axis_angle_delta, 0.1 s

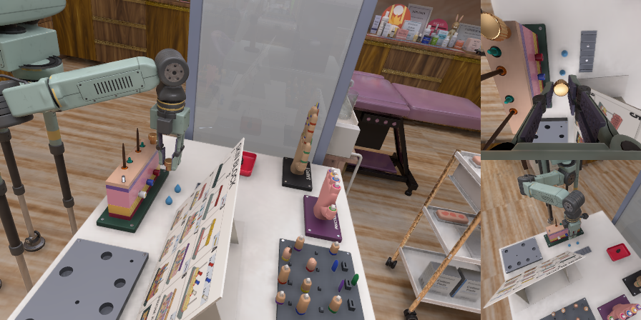R 706 -135 145, 0 0 -100, 100 6 0, 26. Camera 986 -801 622, -12 84 -53, 96 23 14

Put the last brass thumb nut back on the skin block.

position: -0.9 -2.5 1.1; rotation: 0.00 0.00 1.00 26.7; gripper: 2.2
